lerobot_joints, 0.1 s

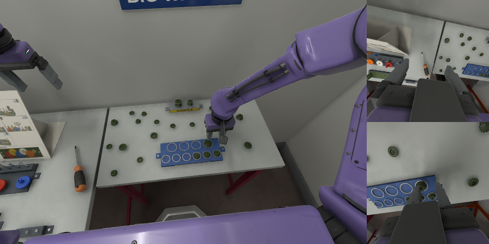R joints 141 8 18 120 -29 -34 51, 418 -163 65, 0 0 -100, 1 -100 0, 40. L joints 151 -4 -27 86 41 -83 -5, 522 386 291, 0 0 -100, 0 -100 0, 94. Torso joints 733. Base. Head -6 57. Camera 121 -8 636, 55 -5 -84, -10 -99 0
{"right_j1.pos": 141.0, "right_j2.pos": 8.1, "right_j3.pos": 18.2, "right_j4.pos": 120.1, "right_j5.pos": -29.1, "right_j6.pos": -33.7, "right_j7.pos": 51.5, "right_grip.pos": 42, "left_j1.pos": 151.3, "left_j2.pos": -3.9, "left_j3.pos": -26.9, "left_j4.pos": 86.5, "left_j5.pos": 40.5, "left_j6.pos": -82.6, "left_j7.pos": -4.7, "left_grip.pos": 100, "t1.pos": 733.0, "forward.pos": 0.0, "left.pos": 0.0, "turn_left.pos": 0.0, "pan.pos": -5.7, "tilt.pos": 56.6}

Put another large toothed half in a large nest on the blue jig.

{"right_j1.pos": 137.7, "right_j2.pos": 17.0, "right_j3.pos": 14.1, "right_j4.pos": 112.3, "right_j5.pos": -31.1, "right_j6.pos": -40.2, "right_j7.pos": 44.9, "right_grip.pos": 42, "left_j1.pos": 151.1, "left_j2.pos": -3.9, "left_j3.pos": -26.8, "left_j4.pos": 86.4, "left_j5.pos": 40.5, "left_j6.pos": -82.5, "left_j7.pos": -4.7, "left_grip.pos": 100, "t1.pos": 733.7, "forward.pos": 0.0, "left.pos": 0.0, "turn_left.pos": 0.0, "pan.pos": -5.8, "tilt.pos": 56.6}
